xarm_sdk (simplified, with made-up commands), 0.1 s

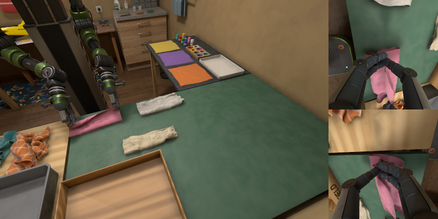R 473 41 54, 30 0 -95, -95 0 -30, 0, tips 0 -15 143, 12 -3 144, -12 -3 144. L 439 267 58, 30 0 -95, 95 -4 30, 0, tips 0 4 144, 12 0 146, -12 -3 146. Base. Camera 1090 342 600, -68 21 -70, 33 94 -4
right.set_servo_cartesian([473.2, 41.3, 54.2, -162.7, 0.0, -90.3])
right.set_gripper_position(0)
right.move_thumb(0.0, -15.1, 142.9)
right.move_index(11.5, -2.7, 143.9)
right.move_middle(-11.5, -2.6, 144.5)
left.set_servo_cartesian([438.7, 266.7, 58.3, 162.8, -0.8, 87.7])
left.set_gripper_position(0)
left.move_thumb(0.0, 3.8, 143.8)
left.move_index(11.5, -0.1, 145.7)
left.move_middle(-11.5, -3.0, 146.3)
base.move(0.0, 0.0, 0.0)

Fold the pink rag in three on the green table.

right.set_servo_cartesian([465.3, 40.7, 43.6, -161.8, 0.0, -90.8])
right.move_thumb(0.0, 5.8, 132.9)
right.move_index(11.5, -17.4, 135.5)
right.move_middle(-11.5, -18.5, 135.1)
left.set_servo_cartesian([428.8, 266.1, 43.6, 161.9, -0.8, 87.7])
left.move_thumb(0.0, -20.3, 128.5)
left.move_index(11.5, 18.9, 134.6)
left.move_middle(-11.5, 17.9, 134.1)
base.move(0.0, -0.1, 0.0)
